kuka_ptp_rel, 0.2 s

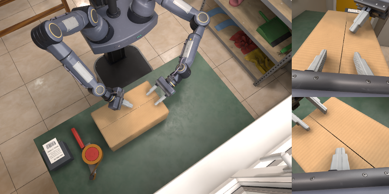R joints 33 40 18 104 40 19 70, 543 -218 938, 48 51 -72, 73 -68 0, 0. L joints 30 92 67 78 139 -35 -69, 571 -93 936, 10 -92 -38, -99 -11 -1, 62. Torso joints 579. Base. Camera 894 -369 2074, -29 21 -94, 53 85 3

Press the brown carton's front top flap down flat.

L: PTP_REL {A1 -0.08, A2 -0.30, A3 -0.29, A4 0.07, A5 -0.22, A6 -0.03, A7 0.31}
